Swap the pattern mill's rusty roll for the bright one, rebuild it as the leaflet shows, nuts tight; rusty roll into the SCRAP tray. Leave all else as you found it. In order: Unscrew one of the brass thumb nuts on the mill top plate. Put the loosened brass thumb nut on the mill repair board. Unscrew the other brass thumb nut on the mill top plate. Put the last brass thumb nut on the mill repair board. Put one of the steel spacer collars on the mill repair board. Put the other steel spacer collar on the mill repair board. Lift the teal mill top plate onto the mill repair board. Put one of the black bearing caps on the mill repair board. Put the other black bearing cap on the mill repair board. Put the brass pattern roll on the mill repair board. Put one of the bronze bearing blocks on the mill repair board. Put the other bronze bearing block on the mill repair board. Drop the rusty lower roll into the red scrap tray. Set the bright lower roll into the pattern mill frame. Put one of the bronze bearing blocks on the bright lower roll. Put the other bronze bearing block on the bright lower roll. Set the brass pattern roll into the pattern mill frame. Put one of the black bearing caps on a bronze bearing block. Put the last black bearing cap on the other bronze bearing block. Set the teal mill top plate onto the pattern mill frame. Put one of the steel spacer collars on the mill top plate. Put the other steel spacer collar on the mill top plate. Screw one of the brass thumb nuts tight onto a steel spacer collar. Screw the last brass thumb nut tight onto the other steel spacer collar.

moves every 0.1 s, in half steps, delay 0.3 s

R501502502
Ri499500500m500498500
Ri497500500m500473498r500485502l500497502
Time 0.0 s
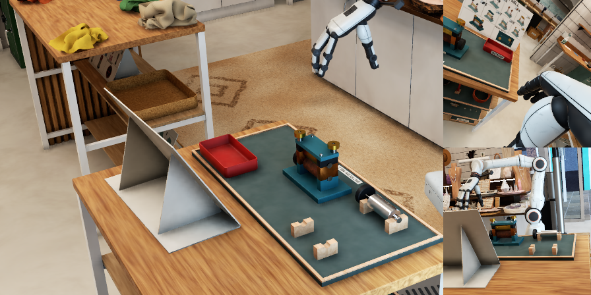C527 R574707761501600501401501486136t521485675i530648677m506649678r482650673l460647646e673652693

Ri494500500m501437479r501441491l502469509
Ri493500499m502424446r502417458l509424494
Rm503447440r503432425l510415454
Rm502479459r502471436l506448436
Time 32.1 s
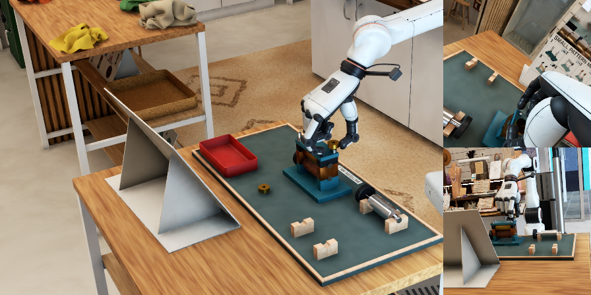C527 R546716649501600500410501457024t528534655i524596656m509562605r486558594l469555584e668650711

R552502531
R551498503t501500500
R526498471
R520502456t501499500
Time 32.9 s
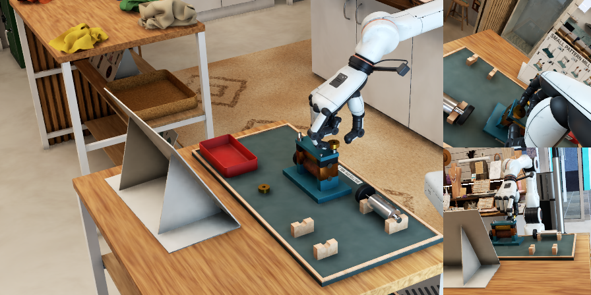C527 R552715653500600500410500457023t524537655i523601657m509562605r486558594l469555584e675651714

R477502534
R480500549i500501501
R477500546t496504499
R510502542t497506499
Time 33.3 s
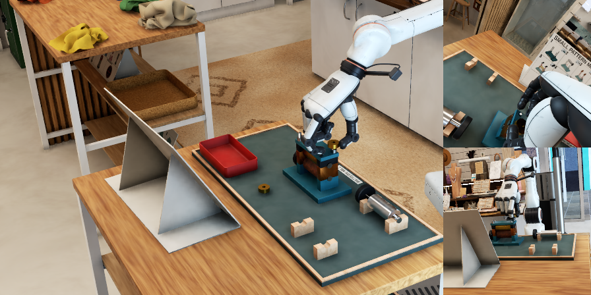C527 R546715649501600500410501457023t527534655i524595656m509562605r486558594l469555584e667650711

R553502533
R552498505t500501500
R526498471t501499500
R520504456i500499499
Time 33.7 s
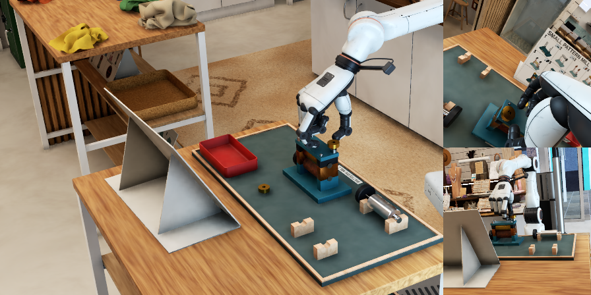C527 R546716658500600499410500457020t523538655i524596657m509562605r486558594l469555584e670650711

R526504459i501496498
R502502487i501493498
R470500511i501493498
R468502517i501495499
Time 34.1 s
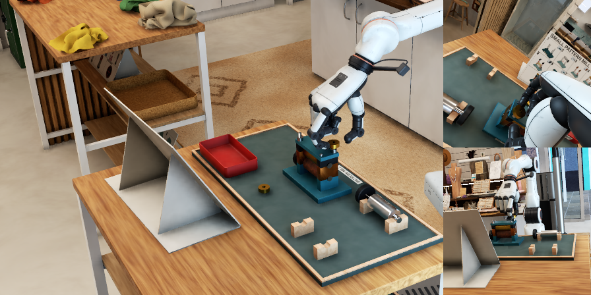C527 R552715653500600500410500457023t524537655i523602658m509562605r486558594l469555584e675651714

Ri500497499
Ri500501500
R503500501
R500500504i500502501
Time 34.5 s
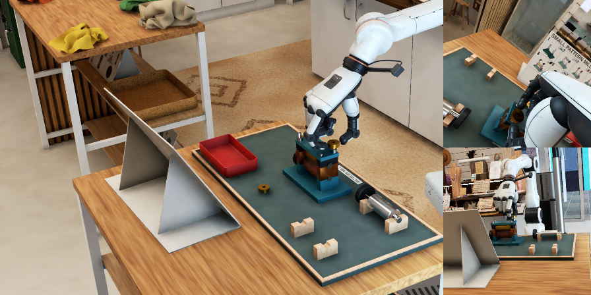C527 R548715653500600500410500457020t524537655i524594656m509562605r486558594l469555584e671650712

R492500520
R489502535
R508502537
R530500523
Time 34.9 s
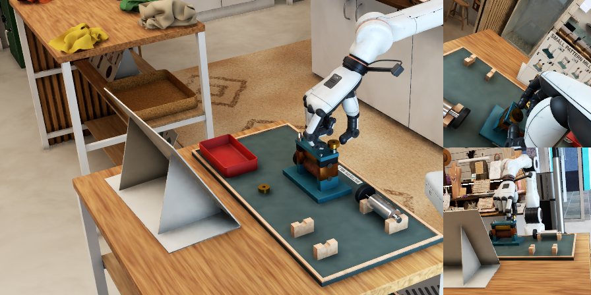C527 R548715654500600500410500457021t524537655i524596656m509562605r486558594l469555584e672650712

R528498492
R518500466
R520502456
R524504456
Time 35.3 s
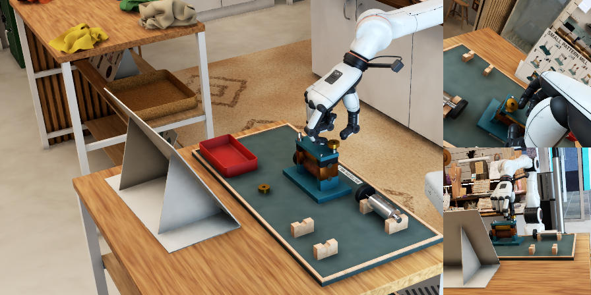C527 R550715659500600499410499457021t524537655i524596657m509562605r486558594l469555584e675651713

R493504461i501493498
R453502470i501493498
R453502500i500498499
R476500533i500501500
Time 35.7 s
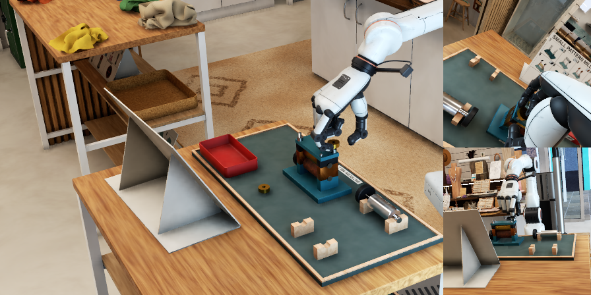C527 R553715650500600500410500457022t524537655i524598657m509562605r486558594l469555584e675651714

R480498549
R477502548t495504499
R510502542t496506498
R551500534
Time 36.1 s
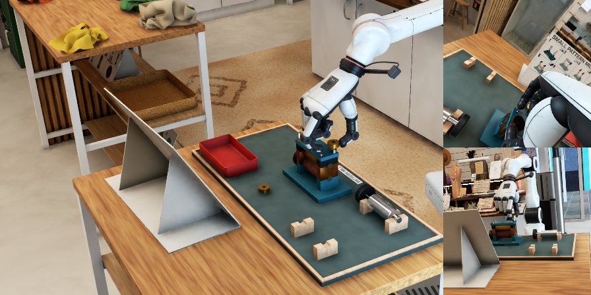C527 R546715651500600500410500457025t527533656i524596656m509562605r486558594l469555584e668650711

R551498503t500501500
R527500470t501499500
R522504455i500499500
R525504458t501499500i501495499
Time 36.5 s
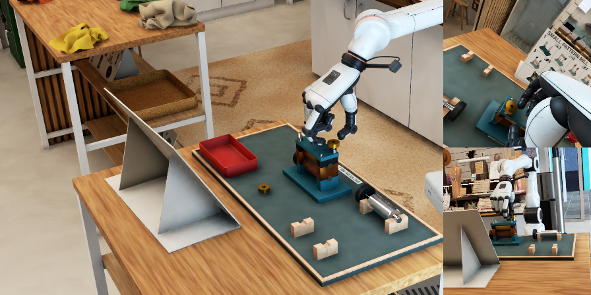C527 R550715659500600499410499457020t523538654i524596656m509562605r486558594l469555584e674651712

R493504461i501493499
R453502470i501494498
R454502502i500499499
R476500533i500501500
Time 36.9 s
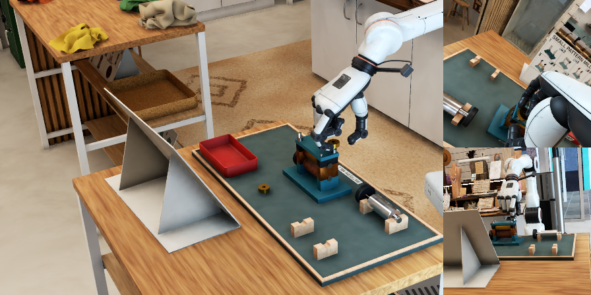C527 R553715650500600500410500457022t524537654i524598657m509562605r486558594l469555584e675651714

R480498549
R477502548t496505500
R510502542t496506499
R552500531t498504499
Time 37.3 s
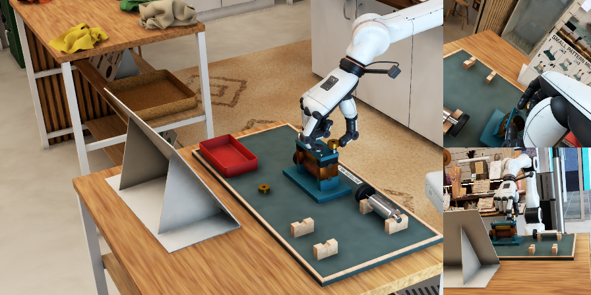C527 R545715651500600500410500457025t527532655i524596656m509562605r486558594l469555584e668650711

R551498503t500500499
R526500471t501499500
R523504457
R525504458
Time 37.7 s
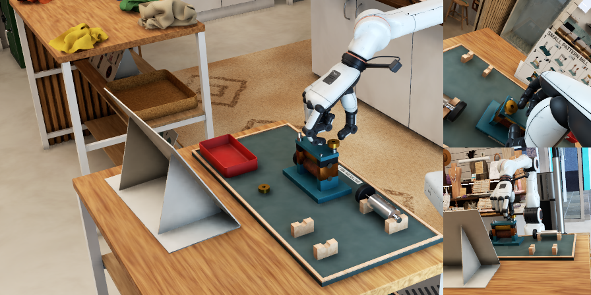C527 R550715659500600499410499457020t523538654i524596656m509562605r486558594l469555584e674651712

R492504463i501493499
R451502471
R453502500i500499500
R476502533i500501500
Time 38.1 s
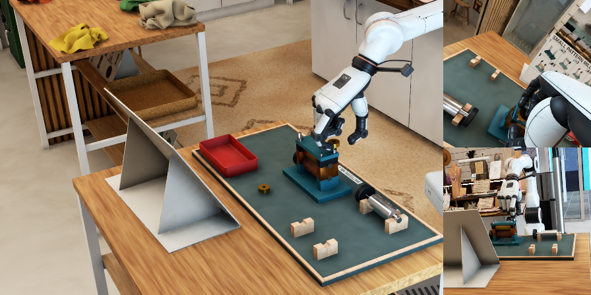C527 R553715650500600500410500457022t524537654i524598657m509562605r486558594l469555584e675651714

R482500548
R476502541t497505499
R503500514t498507499
R538496491
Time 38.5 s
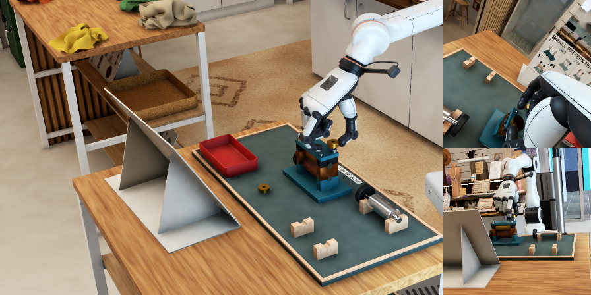C527 R545715652500600500410500457026t526532655i524596656m509562605r486558594l469555584e668650711

R537496490t501501500
R517500498t501499500
hold
R501500502t500501500i500497500
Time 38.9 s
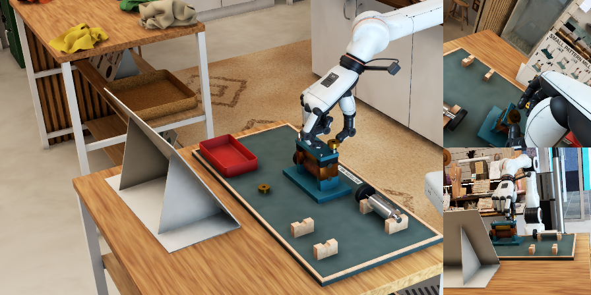C527 R548714654500600499410500457019t523538655i524596656m509562605r486558594l469555584e670650712

R501500502t500505500i500495500
Ri500495500
Rt501503500i501495500
Rt501502500i501495500
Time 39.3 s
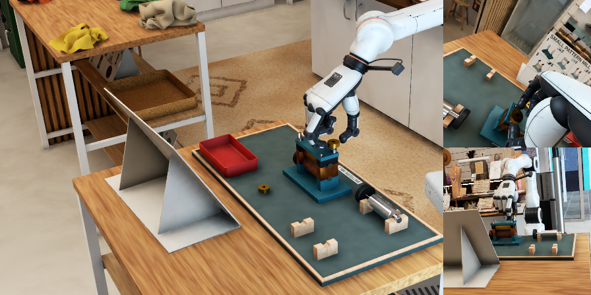C527 R548714653500600500410500457019t524538655i524595656m509562605r486558594l469555584e672650712

Ri500495500
Rt500498500i500499500
Rt500500499i500498498r500500499
Rt500502498i501495497m500500496r500500496l501501497
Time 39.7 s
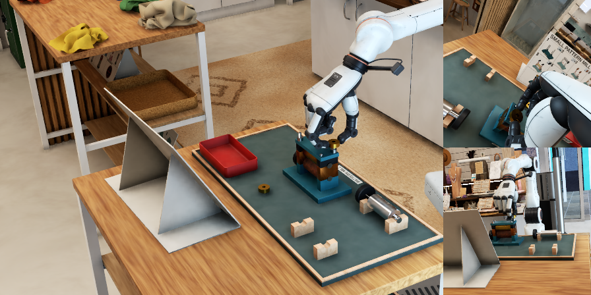C527 R548714653500600500410500457012t524543655i525590657m509562605r486558594l469555584e672650712

Rt500505498i501494497l501501496
Rm500500495r500500496
Rt501505499i501494498m500500495r500500496l501501496
Rr500500496
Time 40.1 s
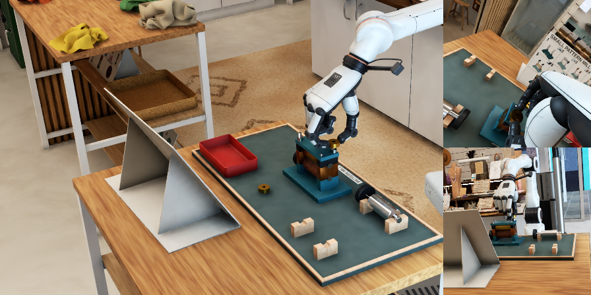C527 R548714653500600500410500457012t524543654i525589656m509562603r486558591l470556582e672650712

Rm500500496r500501496l501501497
Rt500504499m500500496r500501496l500501497
R502496504m500500496r500501496l500501497
R501474502m500500496r500501496l500501497
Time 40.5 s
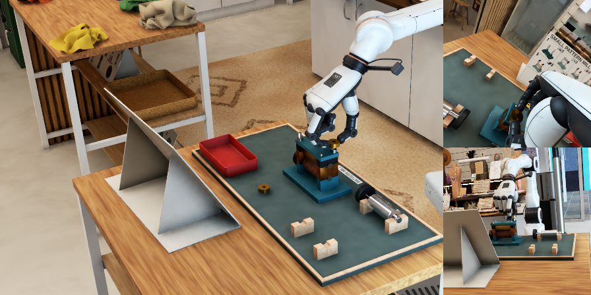C527 R548714653500600500410500457010t525544654i525589656m509562597r486558586l470557578e672650712

R493450499
R461452486i501494498m500501497r499502498l500501498
R424470472
R405488464
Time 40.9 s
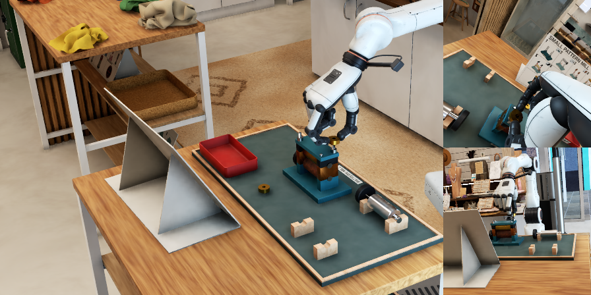C527 R548710653500600500410500457010t525543654i525588656m509562592r486559582l469558574e671650712

R403502465
R406520467t500505498m500501500r500501499
R417540471
R441568481
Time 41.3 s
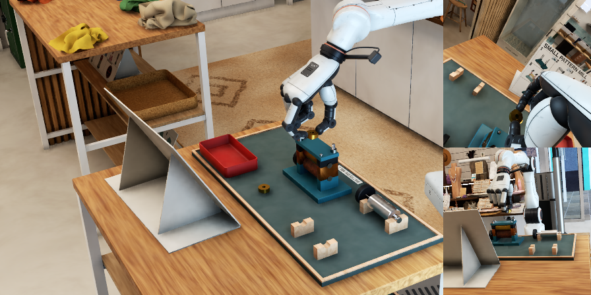C527 R531704647501600500410501457011t525543654i525588656m509563589r485560580l469559572e657650706

R462590488
R478604493
R487606498
R494604501
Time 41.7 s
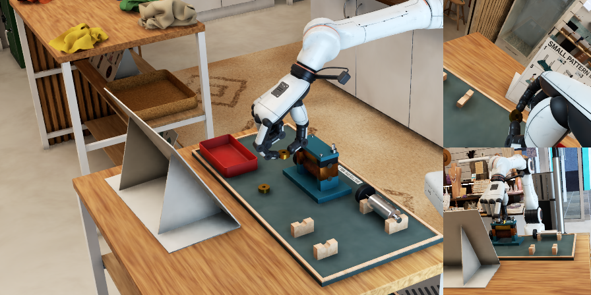C527 R515715641501600501410502456012t524543654i525588656m509564589r486561580l469559572e639653699

R498596501
R501572502
R504546503
R504522503
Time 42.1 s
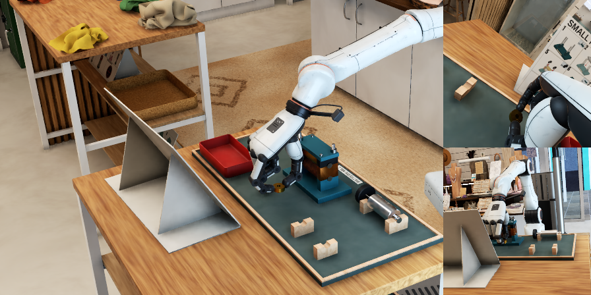C527 R512738639501600500410501456012t524543654i525587656m509564589r486561580l469559572e634654697

hold
hold
Rt500503499i500497499
Rt500502499i500498499m500500501r500500501l501500501
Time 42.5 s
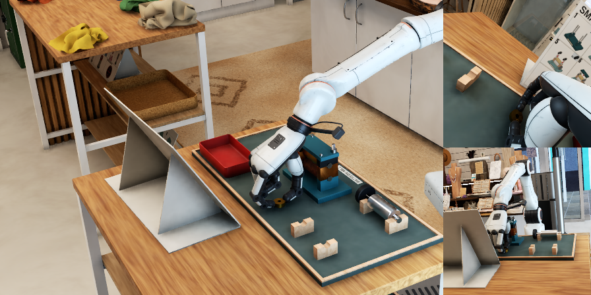C527 R512746639500600500410500457012t524543654i525588656m509564589r486561580l469559572e633655696

Rt500501500i500499500r500500501l500500501
Rt500501500i500499500m500500499r500500499l500500499
R502500504t500499500i500500499m500500499r500500499l500500499
Rt500498500i500501499
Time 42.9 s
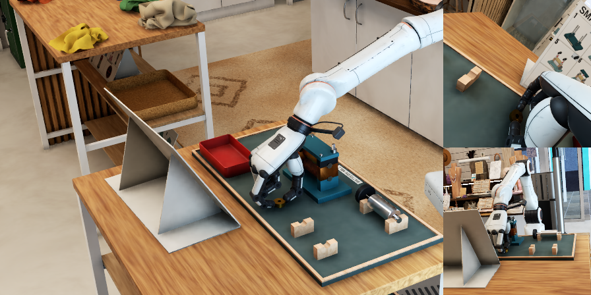C527 R512746639500600500410500457012t524543654i525588656m509564590r486561580l469559573e633655697

R502486504t500497500i500502500
R501458502t500497500i500503500
R504426503t500504500i500498500m500498516r500497513l502496512
R506406503t501508499i501495499m500498512r500497510l502497509
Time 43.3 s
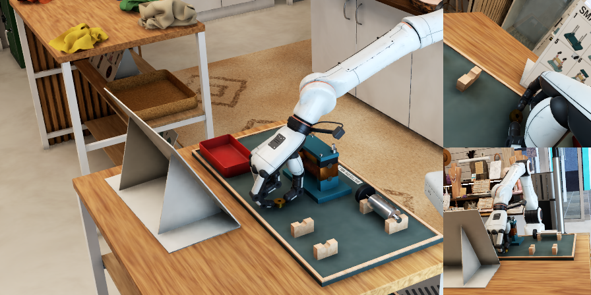C527 R513746640500600500410500457014t524541654i525589656m509564589r486561580l468559572e633655697

R512396505t500503500i499500500m500499512r500498511l501498510
R517396507t500502500i500499500m500500503r500500503l500500503
R529402512t500499501i500501501m500500503r500500503l500500503
R548414518t500499500i500498500r500500501l500500501
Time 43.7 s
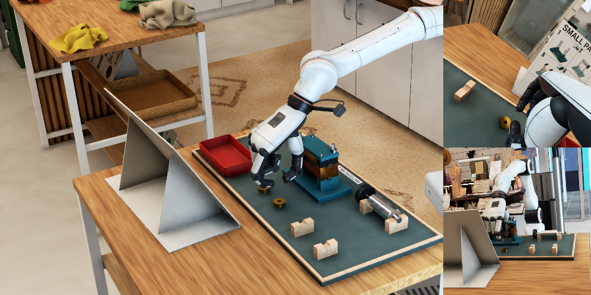C527 R513729640500600499410499457008t525545654i525588656m509562601r486558590l470556581e636654698

R568436528t500502499i500496499m500500498r500500498l500500498
R588470535t499500500i500499500m500500501r500499500l501500500
R599494539i500501500r500500501
R602504540t500499501l500500501
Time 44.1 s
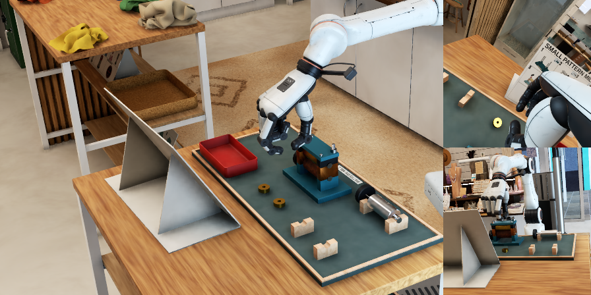C527 R521708643499600499410499457009t525544654i525588656m509561605r486557594l470555585e643652701

R587512534
R563522526
R538524516
R518514509
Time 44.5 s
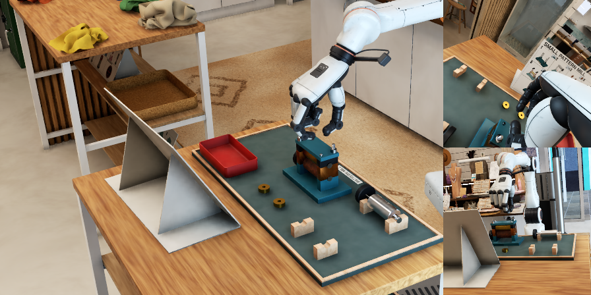C527 R541707651498600499410498457009t524545655i525589656m509561605r486557594l470555585e663650709

hold
hold
hold
R501522502
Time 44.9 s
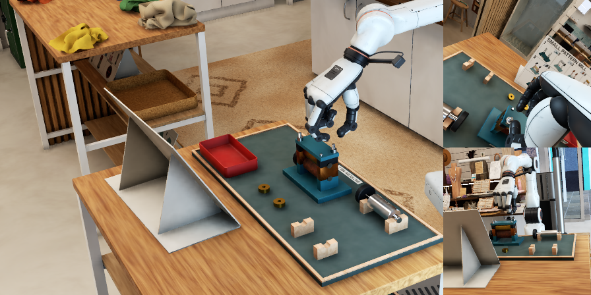C527 R548710653499600499410499457009t524545655i525589656m509561605r486557594l469555584e672650712

R501540502
R501540502
R503526501500502500500
R503512501
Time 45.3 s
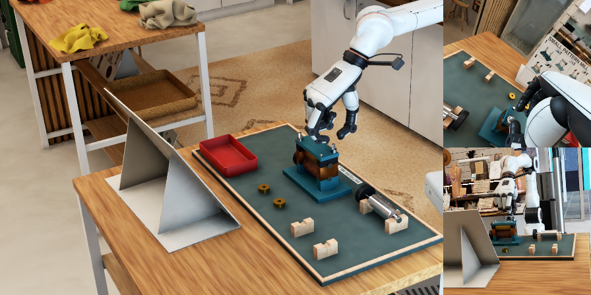C527 R548713653500600500410500457009t524545655i525589656m509561605r486557594l469555584e672650712

hold
hold
Rt500504500i500497500
Rt500506500i500495500
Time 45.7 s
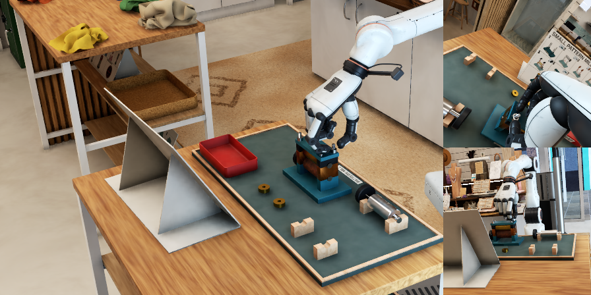C527 R548717653500600500410500457009t524545655i525589656m509561605r486557594l469555584e671650712

R502502504
Rt500503500i501495500
Rt500502500i501495500
Rt500502500i501495500
Rt500503500i500495500
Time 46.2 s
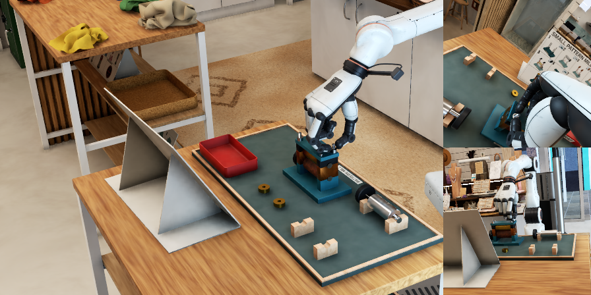C527 R548717653500600500410500457001t524550655i525584657m509561605r486557594l469555584e671650712

Rt500500499i500499499
Rt500503497i500497497m500500496r500500496l501501497
Rm500499495l501501496
Rt501504498i501495498m500500495r500500496
Rt501503499i501497499m500500495r500500496l500501497
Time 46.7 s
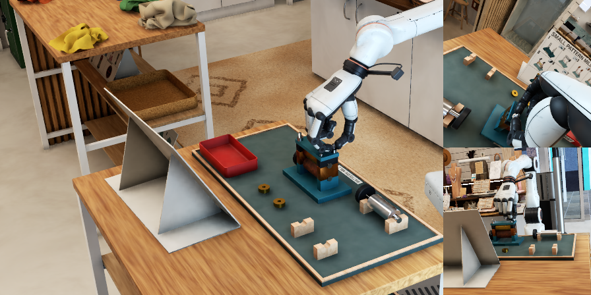C527 R548717653500600500410500457000t524551656i526581657m509561605r486557594l469555584e671650712

Rt500502499r500500496l500501497
Ri500497499m500501497r500501497
hold
hold
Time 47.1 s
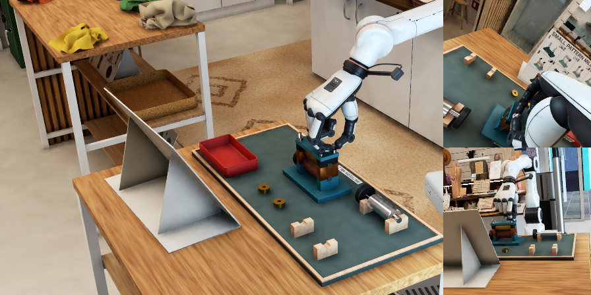C527 R548717653500600500410500457000t524551654i526581657m509561599r486557589l470557580e671650712

hold
hold
hold
R501474502
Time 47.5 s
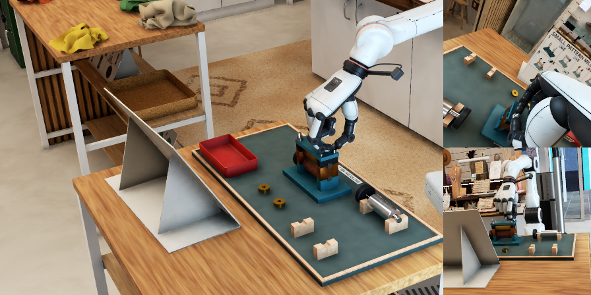C527 R548717653500600500410500457000t524551654i526581657m509562596r486558586l470557578e671650712

R497448499
R478438484
R454450463
R431472446
R419494436
